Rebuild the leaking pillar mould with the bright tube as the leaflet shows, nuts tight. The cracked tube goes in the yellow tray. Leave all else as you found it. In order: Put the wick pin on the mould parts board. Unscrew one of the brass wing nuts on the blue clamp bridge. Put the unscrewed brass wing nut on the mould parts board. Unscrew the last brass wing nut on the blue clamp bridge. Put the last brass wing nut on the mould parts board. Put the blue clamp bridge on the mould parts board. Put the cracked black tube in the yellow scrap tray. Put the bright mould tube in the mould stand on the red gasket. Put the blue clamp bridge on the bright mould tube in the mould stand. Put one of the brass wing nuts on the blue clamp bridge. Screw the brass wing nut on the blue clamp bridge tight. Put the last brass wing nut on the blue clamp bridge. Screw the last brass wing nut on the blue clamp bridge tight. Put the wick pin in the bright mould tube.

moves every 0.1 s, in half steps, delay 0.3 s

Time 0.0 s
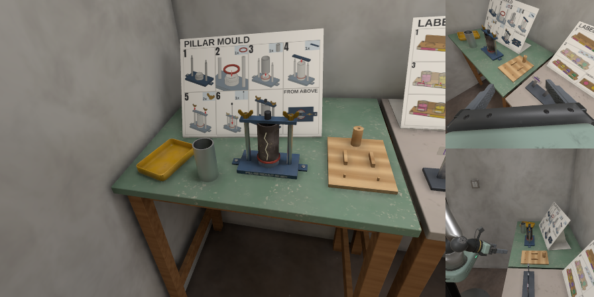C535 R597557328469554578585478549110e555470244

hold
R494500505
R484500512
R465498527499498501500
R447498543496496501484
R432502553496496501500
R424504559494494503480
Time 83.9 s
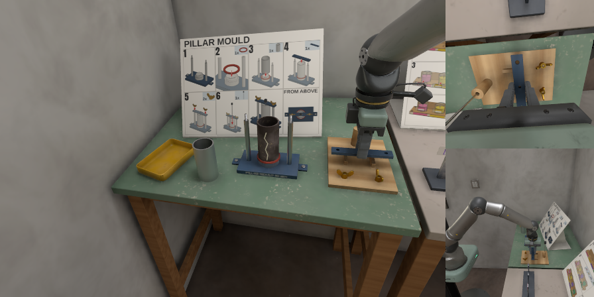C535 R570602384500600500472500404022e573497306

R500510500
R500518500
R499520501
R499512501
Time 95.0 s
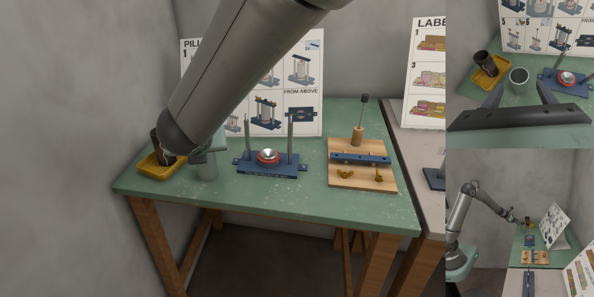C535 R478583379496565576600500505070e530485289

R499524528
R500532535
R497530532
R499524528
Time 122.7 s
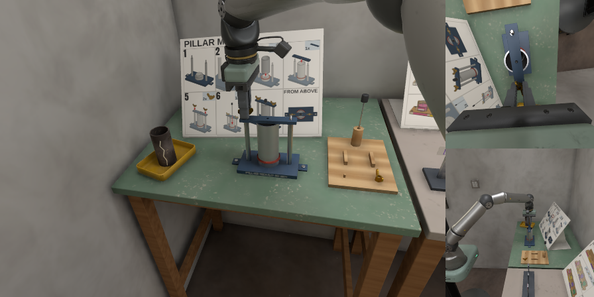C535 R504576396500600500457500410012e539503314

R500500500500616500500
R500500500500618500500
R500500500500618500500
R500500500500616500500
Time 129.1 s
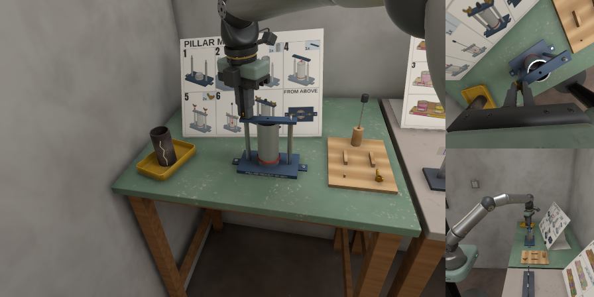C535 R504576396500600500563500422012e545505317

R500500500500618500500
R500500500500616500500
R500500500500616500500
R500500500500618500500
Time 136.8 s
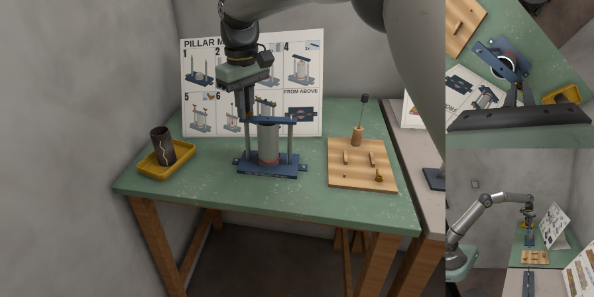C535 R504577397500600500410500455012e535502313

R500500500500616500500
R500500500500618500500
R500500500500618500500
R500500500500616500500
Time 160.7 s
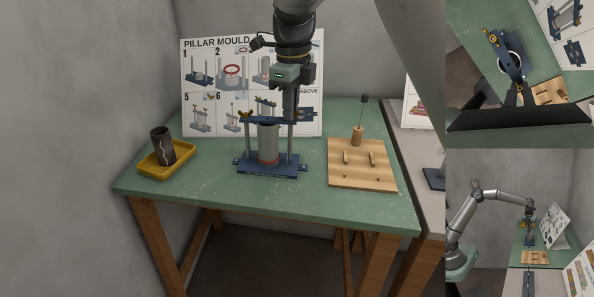C535 R529576389500600500569500572012e529494302

R500500500500538500500
R500500500500538500500
R500500500500538500500
R500500500500526500500
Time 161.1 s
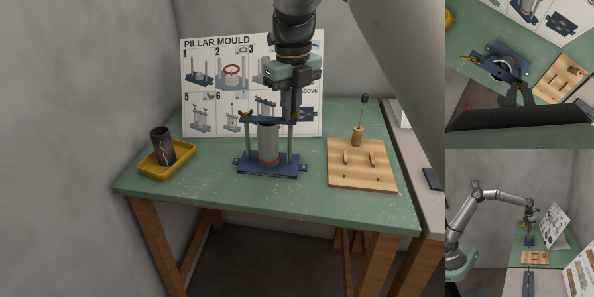C535 R529576389500600500594500535012e525495302

hold
hold
R500500500500500500531
hold
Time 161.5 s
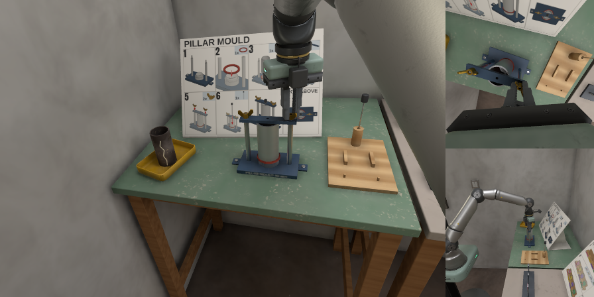C535 R529576389500600500599500513012e523496301

hold
hold
R500502500500496500500
R500502500500460500500
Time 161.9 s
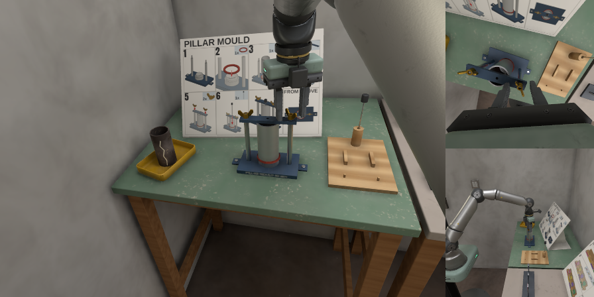C535 R529576389500600500599500513043e523496301

R500500500500412500500
R501498499500388500500
R500498500500384500500
R500500500500384500500
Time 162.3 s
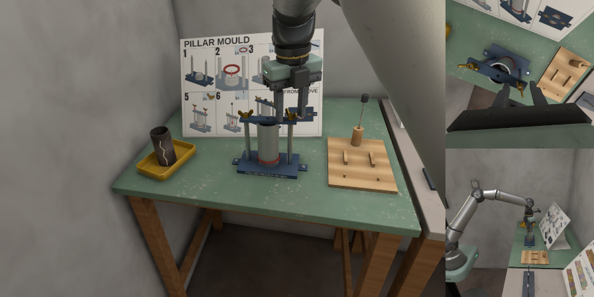C535 R529576389500600500594500534043e524496302

R500500500500384500500
R500500500500382500500
R499500501499382501500
R500500500499384501500
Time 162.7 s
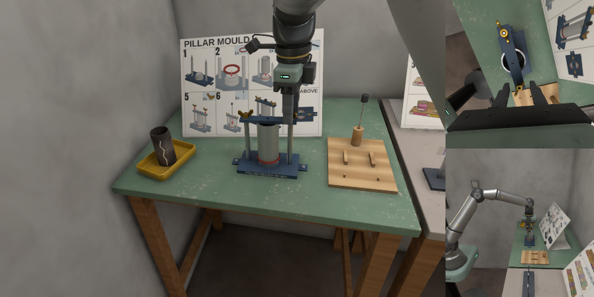C535 R529576389500600500532500595043e530494302

R500500500500384500500
R499500499500384500500
R499500499500384500500
R500500500500382500500
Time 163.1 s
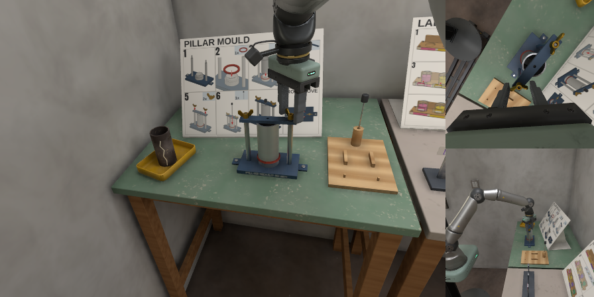C535 R529576389500600500446500584043e537493303

R500500500500382500500
R500500500500384500500
R500500500500384500500
R500500500500382500500
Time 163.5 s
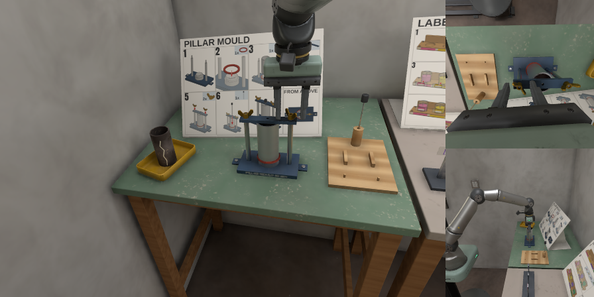C535 R529576389500600500401500510043e542492303

R500500500500382500500
R500500500500384500500
R500500500500384500500
R500500500500384500500
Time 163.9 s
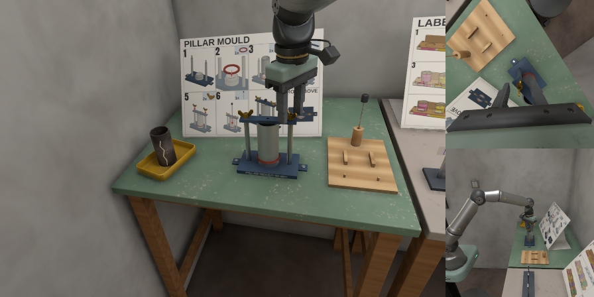C535 R529576389500600500430500428043e548493304

R500500500500384500500
R501500501500382500500
R500500500500382500500
R500502500500384500500
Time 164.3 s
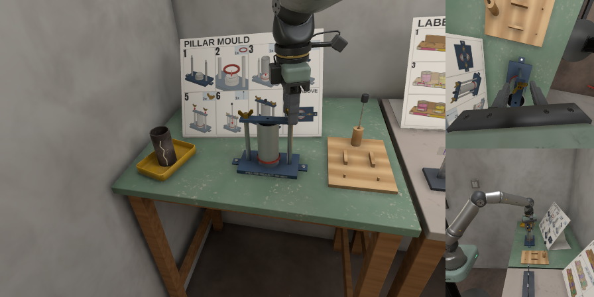C535 R529576389500600500512500401043e554494306

R500502500500384500500
R501500499500384500500
R500500500500386500460
R500500500500424500460
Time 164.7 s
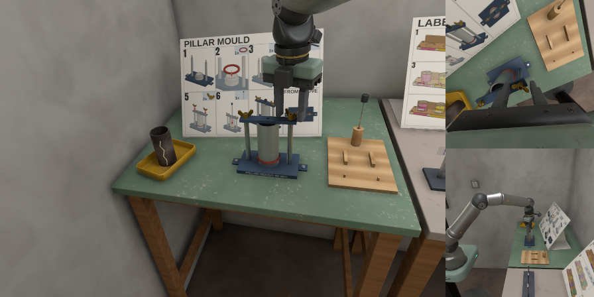C535 R529576389500600500585500447043e560495307

R500500500500470500460
hold
R500500500499504501500
R500500500499542501500
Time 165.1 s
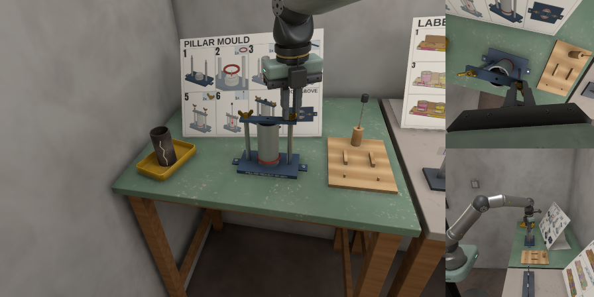C535 R529576389501600500599499512012e565498309

R500500500500588500500
R499500499500610500500
R499500499500616500500
R499500499500618500500
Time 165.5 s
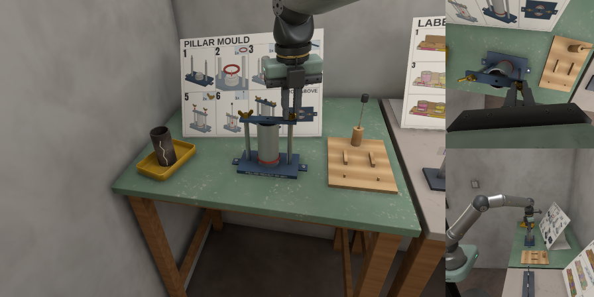C535 R529576389500600500600500490012e564497309

R497500500500618500500
R497500500501616499500
R497500500501616499500
R497500500500618500500
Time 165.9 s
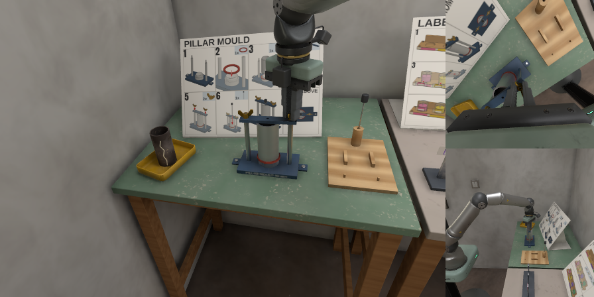C535 R529576389500600500555500417012e558495307

R499500501500618500500
R497500503500616500500
R497500503501616501500
R497500503503618500500
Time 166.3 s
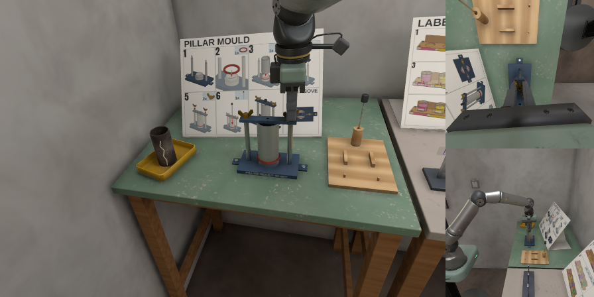C535 R529576389500600500469500405012e552493305

R497500503501618499500
R498500504501616499500
R498500504501616499500
R498500504501618499500
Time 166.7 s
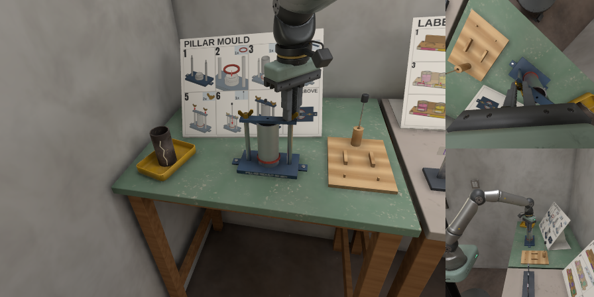C535 R529576389500600500406500465012e547492304

R500500503501618499500
R500500503501616499500
R500500503501616499500
R500500503501618499500
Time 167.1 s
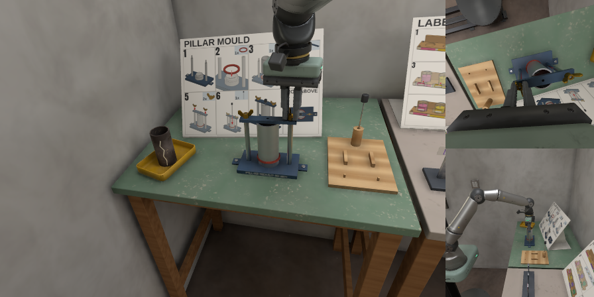C535 R529576389500600499414500551012e541492303

R500500503501618499500
R501500501501616499500e465506497
R501500501501616499500
R501500501500618497500
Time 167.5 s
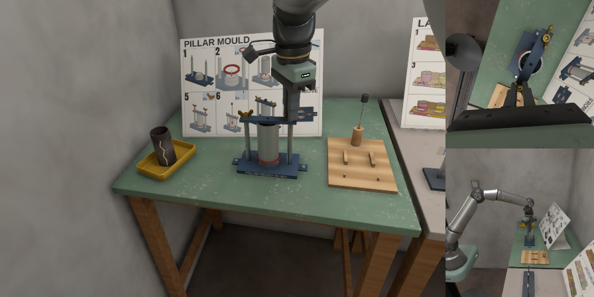C535 R529576389500600500487500599012e536493303

R501500501499618499500
R500500500500616500500
R500500500500614500500
R500500500500578500500
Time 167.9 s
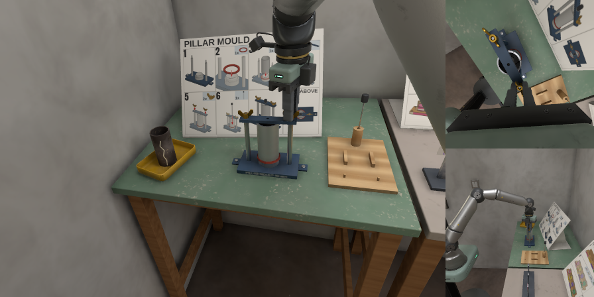C535 R529576389500600500569500572012e529494302

R500500500500530500500
hold
hold
R500500500500500500531
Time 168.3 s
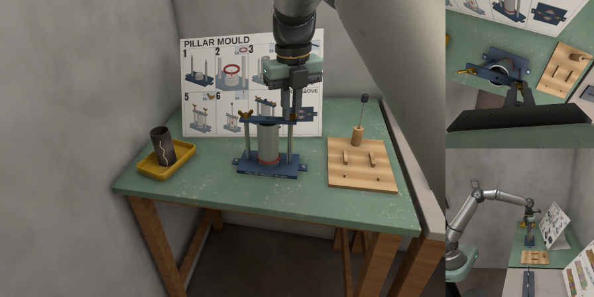C535 R529576389500600500599500513012e523496302

hold
hold
hold
R500500500500480500500
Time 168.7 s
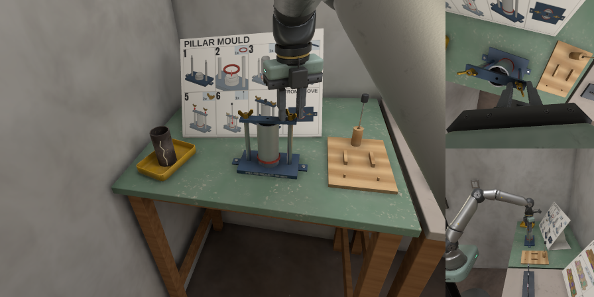C535 R529576389500600500599500512042e523496302

R500500500500434500500
R500500500500398500500
R500500500500386500500
R500500500500384500500
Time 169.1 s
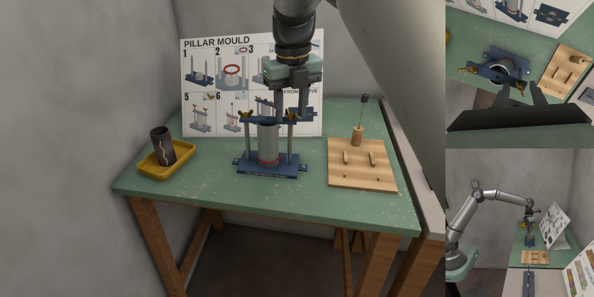C535 R529576389500600500597500525043e524496302

R500500500500382500500
R500500500500382500500
R501500499500384500500
R501500499500384500500
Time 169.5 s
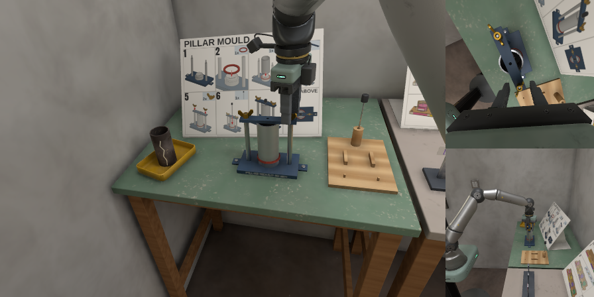C535 R529577389500600500543500590043e529494302

R500500500500384500500
R500500500499382501500
R500500500499382501500
R500500500500384500500
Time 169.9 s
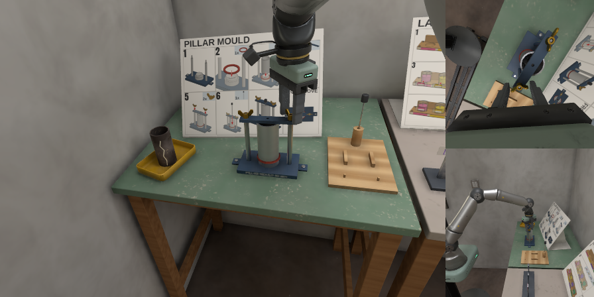C535 R529577389500600500456500590043e536493302

R500500500500384500500
R500500500500384500500
R500500500500384500500
R500500500500382500500
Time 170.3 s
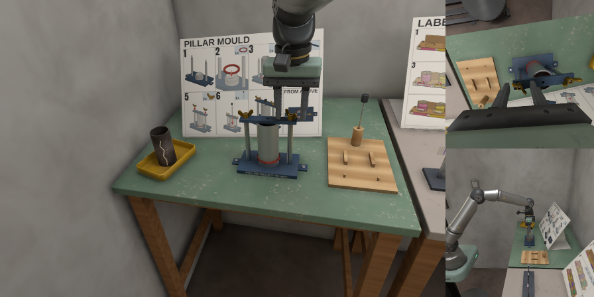C535 R529577389500600500402500522043e541492303

R500500500500382500500
R500500500500384500500
R500500500500384500500
R500500500500384500500
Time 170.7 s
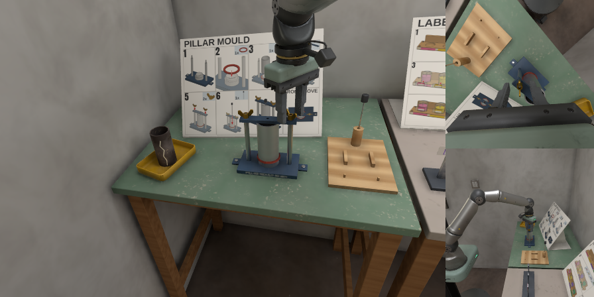C535 R529577389500600500422500437043e547493304

R500500500500384500500
R500500500500382500500
R500500500500382500500
R500500500500384500500
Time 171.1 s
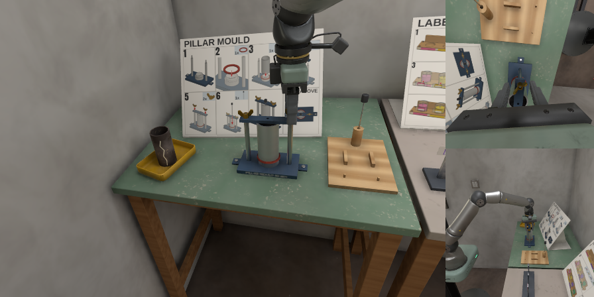C535 R529576389500600500501500400043e553493305

R500500500500384500500
R500500500500384500500
R500500500500384500500
R500502500500402500460
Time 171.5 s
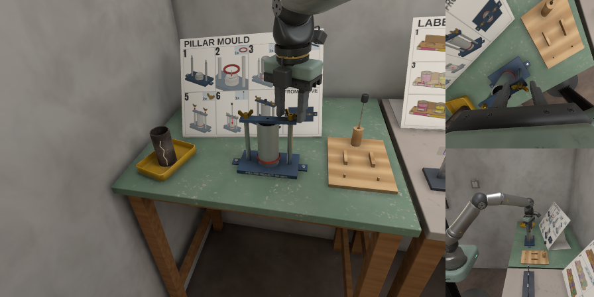C535 R529577389500600500579500438043e559495307

R500500500500448500460
R499500499499484501478
hold
R500500500500520500500
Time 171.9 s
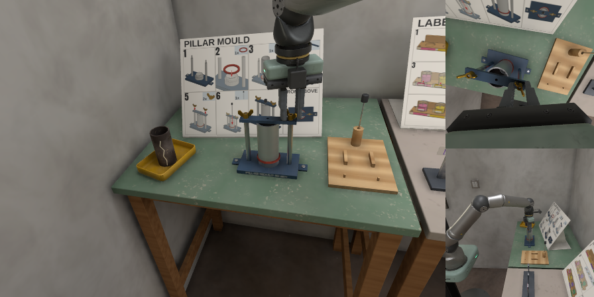C535 R529577389500600500599500510012e565497308

R500500500500566500500
R500500500500602500500
R500500500500616500500
R499500501500618500500
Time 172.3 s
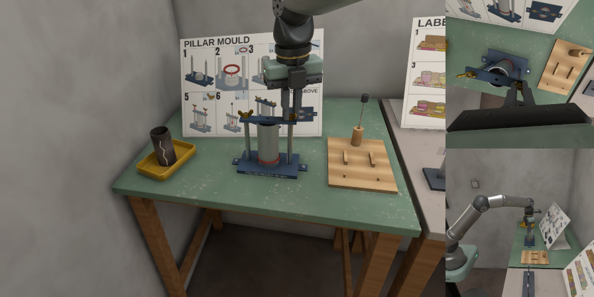C535 R529577389500600500600500500012e565498309

R497500500500616500500
R497500500500616500500
R499500501500618500500
R499500501500618500500
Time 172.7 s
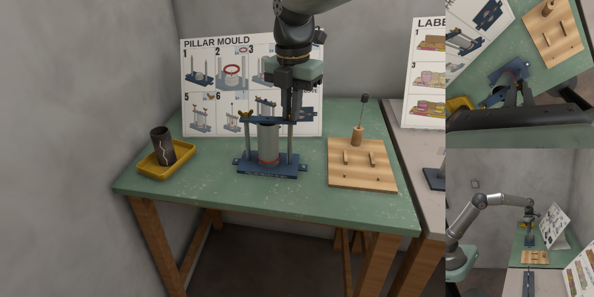C535 R529577389500600500564500423012e559495307

R499500501500616500500
R499500501501616499500
R497500503501618499500
R497500503500618500500
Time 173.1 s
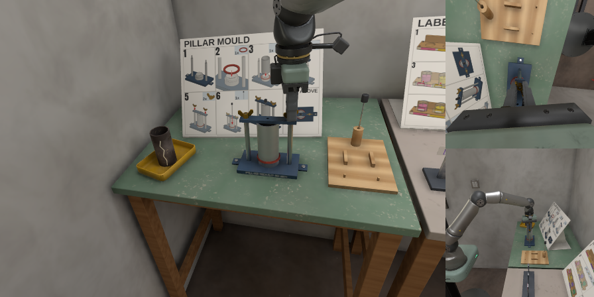C535 R529577389500600500480500402012e553494306

R497500503500616500500
R497500503501616499500
R500500503501616499500
R500500503501616499500
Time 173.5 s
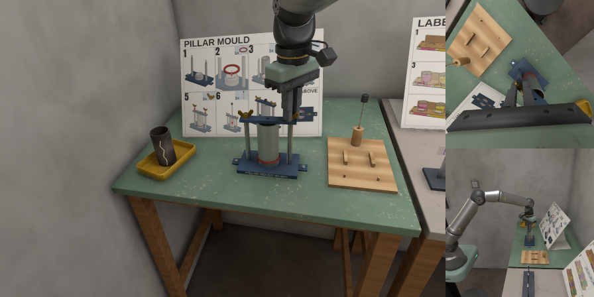C535 R529577389500600499411500455012e547493304

R500500503501618499500
R500500503501618499500
R500500503501618499500
R500500503501616499500
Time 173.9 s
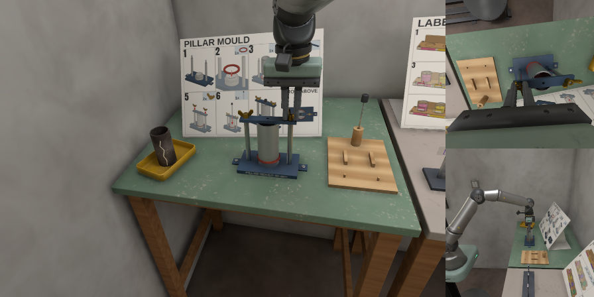C535 R529577389500600499409500541012e542492303

R500500503501616499500
R500500503500618500500e465506497
R501500501500618500500
R501500501500616497500
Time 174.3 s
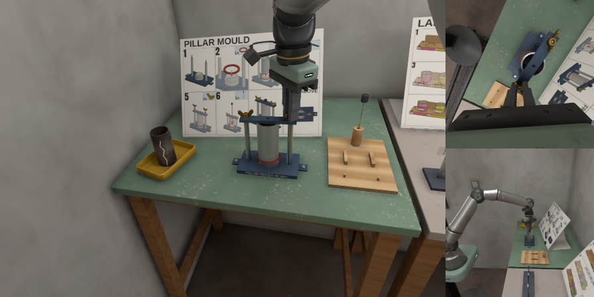C535 R529577389500600500475500597012e536493303

R501500501500616497500
R500500500500618500500
R500500500500618500500
R500500500499598499500
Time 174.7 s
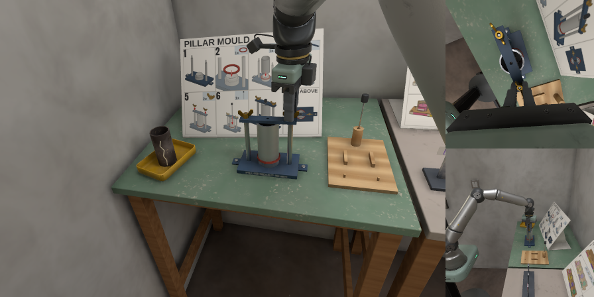C535 R529577389500600500560500580012e529494302

R500500500499552499500
hold
R500500500500502500500
hold
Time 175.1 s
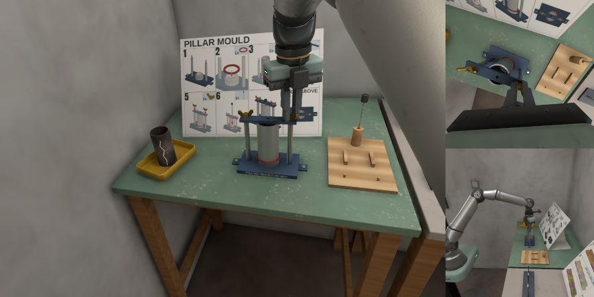C535 R529577389500600500599500515012e524496302

hold
R500500500500500500531
hold
hold
hold
